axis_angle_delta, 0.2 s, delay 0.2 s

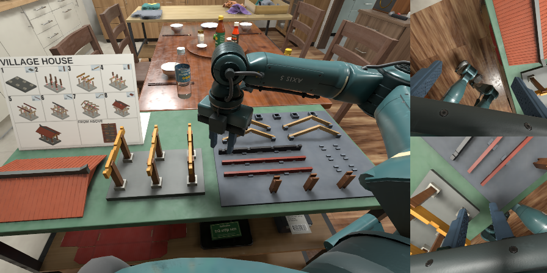R 395 -225 145, 0 0 -100, -81 -58 0, 34. L 410 312 278, 1 1 -100, 58 -82 0, 110. Base. Head -26 43. Camera 104 -36 497, 66 -32 -68, -44 -90 0

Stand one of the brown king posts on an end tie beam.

right position: -2.9 -3.1 -1.4; rotation: 0.01 0.00 -1.00 16.6
left position: 0.0 0.0 0.0
base: 0.0 0.0 0.0
